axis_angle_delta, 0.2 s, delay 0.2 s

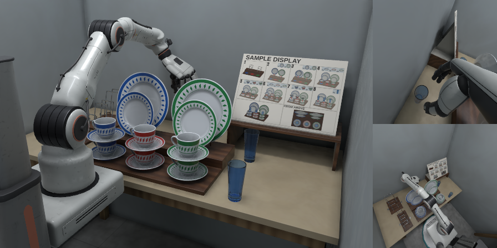R 824 -19 959, 25 5 -97, -3 -100 -6, 78, tips 22 17 177, 34 116 178, 9 117 178, -14 57 94, -30 56 85. Base. Camera -562 -669 1367, 85 39 -35, 42 -91 1

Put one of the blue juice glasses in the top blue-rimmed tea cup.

position: 3.5 -0.2 -3.8; rotation: -0.32 -0.10 0.94 11.8; gripper: 7.8; thumb: 0.0 0.0 0.0; index: 0.0 0.0 0.0; middle: 0.0 0.0 0.0; ring: -0.1 0.0 0.0; little: 0.0 0.0 0.0
base: 0.0 0.0 0.0
